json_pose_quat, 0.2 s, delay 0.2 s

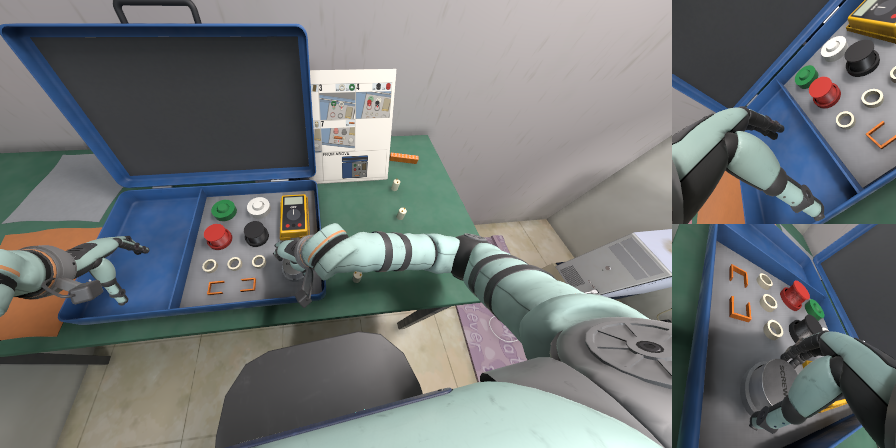R 362 28 820, 0 0 -100, 73 68 0, 66, tips 13 0 104, 18 79 105, 3 78 105. L 360 309 919, -10 0 -99, -99 1 10, 81, tips 13 10 103, 18 -89 104, 3 -89 105. Base. Head -12 49. Camera 149 -14 1324, 52 -13 -85, -20 -98 3
{"right": {"position": [0.362, 0.028, 0.820], "rotation": [0.001, -0.399, -0.917, 0.000], "gripper": 0.066, "thumb": [0.013, 0.000, 0.104], "index": [0.018, 0.079, 0.105], "middle": [0.003, 0.078, 0.105]}, "left": {"position": [0.360, 0.309, 0.919], "rotation": [0.036, 0.701, -0.711, -0.034], "gripper": 0.081, "thumb": [0.013, 0.010, 0.103], "index": [0.018, -0.089, 0.104], "middle": [0.003, -0.089, 0.105]}, "base": [0.000, 0.000, 0.000], "head": [-0.202, 0.851]}

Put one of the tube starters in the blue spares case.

{"right": {"position": [0.362, 0.029, 0.850], "thumb": [0.013, -0.001, 0.104]}, "left": {"position": [0.360, 0.309, 0.918], "rotation": [0.036, 0.701, -0.711, -0.035]}}
